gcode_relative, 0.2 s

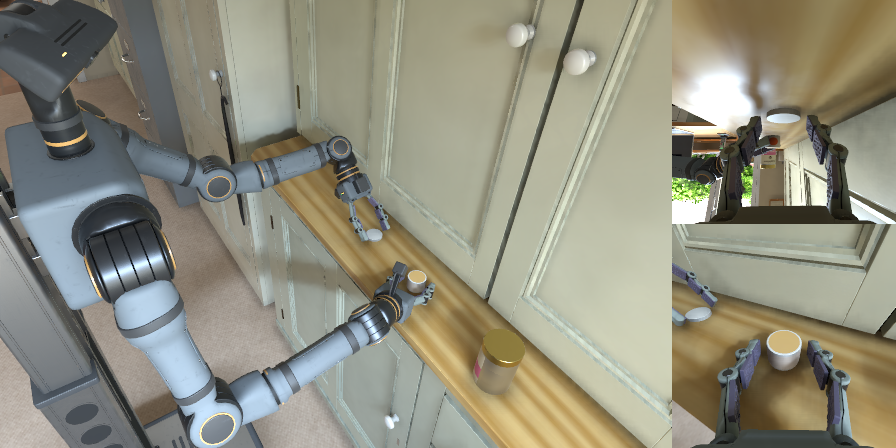R 620 -223 21, 86 39 -33, 42 -91 0, 63. L 646 -20 20, 6 -71 -70, 100 9 0, 60. Camera 74 -764 838, 40 65 -65, 85 -52 0

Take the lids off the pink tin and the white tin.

T1 G91 G1 X-12.4 Y-7.1 Z5.6
T2 G91 G1 X-0.9 Y3.7 Z12.9 A0.0 B0.0 C0.0 S63.4
